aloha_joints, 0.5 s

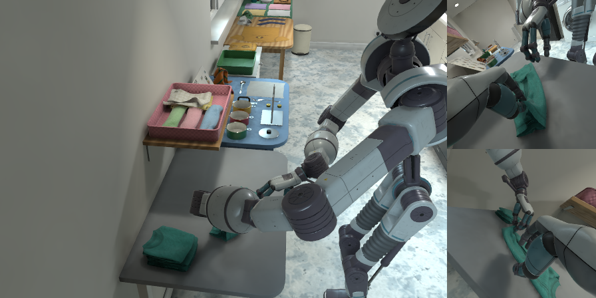R joints 33 32 -75 124 -27 -66 70, 457 89 820, 37 17 -91, 86 29 41, 50, tips 21 23 153, 30 93 155, 6 93 155. L joints 81 47 -98 80 130 -56 -95, 627 187 803, -4 -14 -99, 26 95 -14, 0, tips 22 -54 151, 30 -71 155, 6 -61 151. Torso joints 537. Base. Camera 456 1285 1892, 13 -82 -56, -99 -15 -1
[1.419, 0.812, -1.713, 1.401, 2.264, -0.983, -1.659, 0.00, 0.022, -0.054, 0.151, 0.030, -0.071, 0.155, 0.006, -0.061, 0.151, 0.583, 0.556, -1.305, 2.159, -0.474, -1.152, 1.215, 0.42, 0.021, 0.023, 0.153, 0.030, 0.093, 0.155, 0.006, 0.093, 0.155, 0.537, 0.000, 0.000, 0.000]

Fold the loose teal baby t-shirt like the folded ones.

[1.461, 0.819, -1.731, 1.467, 2.205, -0.960, -1.567, 0.00, 0.025, -0.080, 0.139, 0.029, -0.050, 0.146, 0.007, -0.060, 0.150, 0.583, 0.555, -1.305, 2.159, -0.473, -1.152, 1.215, 0.42, 0.021, 0.023, 0.153, 0.030, 0.093, 0.155, 0.006, 0.093, 0.154, 0.537, 0.000, 0.000, 0.000]
